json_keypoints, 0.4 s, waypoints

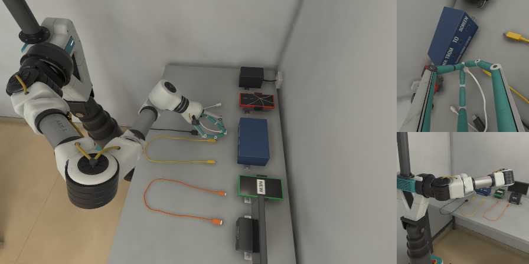R 642 -200 57, 72 -12 -68, -67 11 -73, 6, tips 0 -3 198, 12 5 198, -12 5 198. Base. Camera 552 -659 781, -1 54 -84, 100 -3 -3
{"arm": {"points": [554.9, -185.8, 138.7, 650.5, -201.3, 66.7, 632.8, -198.3, 47.4], "thumb": [0.0, -2.8, 198.1], "index": [11.7, 4.8, 198.5], "middle": [-12.2, 5.4, 198.3]}, "base": [0.0, 0.0, 0.000]}

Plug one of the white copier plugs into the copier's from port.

{"arm": {"points": [583.1, -196.3, 132.6, 677.2, -209.8, 58.7, 663.8, -207.8, 43.9], "thumb": [0.0, -0.7, 196.8], "index": [-1.8, 2.2, 193.5], "middle": [1.7, 2.2, 193.3]}, "base": [0.0, 0.1, -0.001]}
